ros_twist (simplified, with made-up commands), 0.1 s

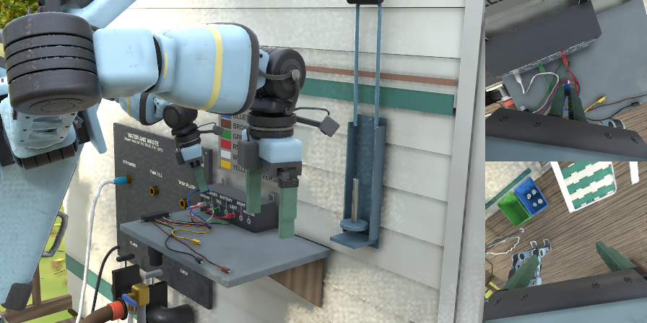R 350 -480 286, 0 0 -100, 0 -100 0, 110. L 495 304 120, 28 -8 -96, -29 -96 -1, 10. Base. Camera -4 -1292 568, 35 91 -22, 93 -36 1

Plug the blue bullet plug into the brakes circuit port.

right_twist: {linear: {x: 0.000, y: 0.000, z: 0.000}, angular: {x: 0.00, y: 0.00, z: 0.00}}
right_gripper: {position: 0.110}
left_twist: {linear: {x: 0.028, y: 0.160, z: -0.013}, angular: {x: -0.04, y: 0.04, z: 1.08}}
left_gripper: {position: 0.000}
cmd_vel: {linear: {x: 0.000, y: 0.000}, angular: {z: 0.00}}
